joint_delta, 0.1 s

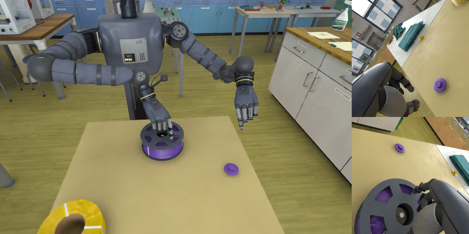R joints 94 19 -101 108 55 -65 73, 503 49 83, 0 -1 -100, 89 45 0, 72, tips 15 -13 123, 15 105 123, 6 43 74, -10 40 66, -21 39 59. L joints 37 46 -14 102 55 -70 -13, 620 321 152, 34 6 -94, -82 51 -26, 7, tips 15 -31 124, 15 -63 126, 7 -44 74, -10 -40 66, -22 -39 59. Torso joints 620. Base. Camera 1108 -57 621, -76 21 -61, 26 97 1

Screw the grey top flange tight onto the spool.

R502542490471612657211499t500500500i501500500m500500500r500500500l500500500 L495500500500499504499500t500500500i500500499m500500500r500500500l500500500 T503 B500500500
